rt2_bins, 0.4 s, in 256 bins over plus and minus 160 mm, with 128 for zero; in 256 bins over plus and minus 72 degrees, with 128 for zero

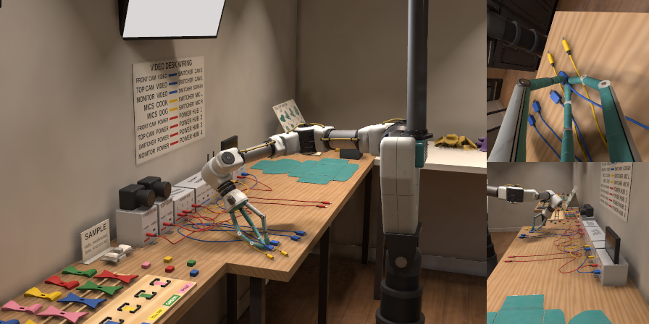R 455 -58 16, -63 12 -76, 75 -14 -65, 7, tips 0 -15 200, 7 3 200, -6 4 201. Base. Camera -145 1704 717, 35 -91 -22, -93 -36 0

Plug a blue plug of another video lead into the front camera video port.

0 134 129 153 127 123 144 255 128 128 128 128 128 128 128 128 128 128 128 128
